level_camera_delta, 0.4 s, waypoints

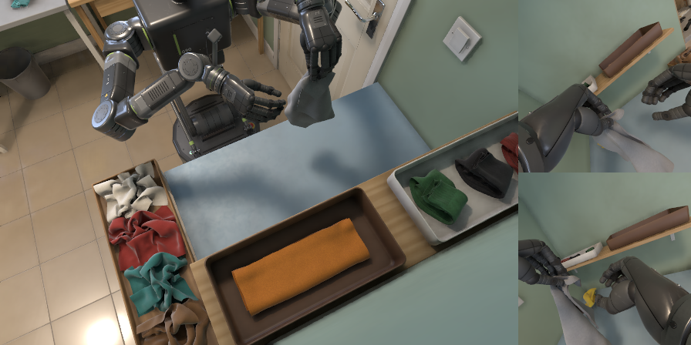R 29 665 487, 93 36 10, 19 -24 -95, 24, tips 15 27 124, 21 66 125, 4 67 125, -12 67 121, -28 69 109. L 114 612 518, 10 94 -33, -28 34 90, 2, tips 16 -36 125, 20 -54 127, 3 -51 126, -13 -47 122, -28 -49 109. Base. Camera 1043, -3 92 40, 100 3 0

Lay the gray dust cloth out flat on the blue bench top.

R526486496499496494499t500500500i500500500m500500500r500500500l500501500 L500500500500500500498t503467485i499522491m501508496r501500500l500500500 B500500500
